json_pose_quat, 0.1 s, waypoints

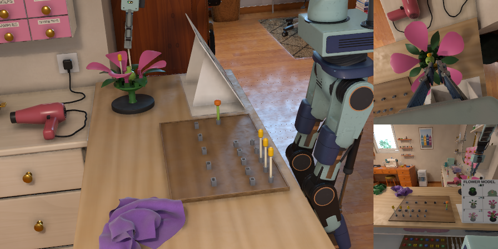R 716 -119 1016, 16 0 -99, 1 -100 0, 12. Base. Camera 650 1708 1527, -6 -90 -42, -99 10 -7
{"arm": {"position": [0.716, -0.119, 1.016], "rotation": [0.000, -0.997, -0.004, -0.080], "gripper": 0.012}, "base": [0.000, 0.000, 0.000]}

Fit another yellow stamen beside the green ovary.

{"arm": {"position": [0.716, -0.119, 1.005], "rotation": [0.004, -0.997, -0.006, -0.078], "gripper": 0.007}}
